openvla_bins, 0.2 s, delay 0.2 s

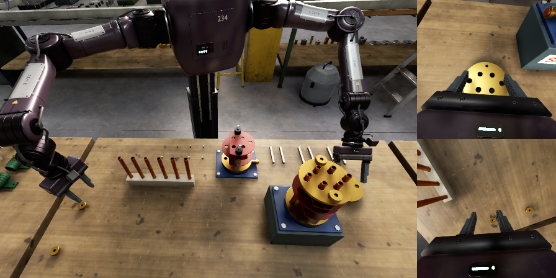R -410 173 656, 12 68 72, -37 71 -60, 46. L 524 147 737, -2 100 6, -100 -3 8, 82. Base. Camera 736, -4 -67 -75

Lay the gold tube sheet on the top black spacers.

105 142 148 131 131 140 106 128 128 128 128 128 128 190 128 128 128
